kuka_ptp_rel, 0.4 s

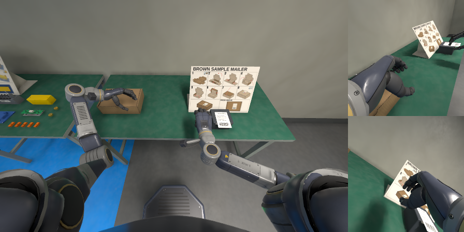R joints 70 42 -127 115 -50 -64 89, 489 -125 133, 71 0 -71, 71 0 71, 26, tips 15 26 125, 21 67 126, 4 67 125, -12 68 122, -28 70 109. L joints 29 42 -1 69 62 -98 -38, 558 242 172, -6 -55 -84, -80 53 -29, 60, tips 15 -9 124, 21 -84 125, 4 -84 125, -12 -85 122, -27 -87 110. Torso joints 593. Base. Head 0 53. Camera 108 -1 646, 61 0 -80, 0 -100 0

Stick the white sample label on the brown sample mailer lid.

R: PTP_REL {A1 -0.20, A2 -0.12, A3 0.20, A4 -0.12, A5 0.09, A6 -0.01, A7 -0.15}
R: GRIP(25.6)
L: PTP_REL {A1 0.03, A2 0.11, A3 0.01, A4 -0.31, A5 0.01, A6 0.04, A7 -0.15}
L: GRIP(60.0)
SET_base({forward -42.4, left -96.9, turn_left 0.04})
